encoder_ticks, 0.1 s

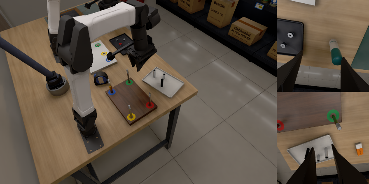R joints 19 13 85 76 91 9, 352 -196 937, 9 1 -100, -16 99 0, 34. L joints 1 22 79 77 90 3, 397 294 917, 4 0 -100, -4 100 0, 75. Camera 135 -702 1474, 24 56 -79, 88 -47 -6
2261,2198,3020,2916,3082,2156,34,2054,2300,2943,2925,3070,2082,75

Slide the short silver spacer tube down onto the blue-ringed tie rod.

2225,2307,2900,2928,3080,2116,34,2054,2300,2943,2925,3070,2082,75
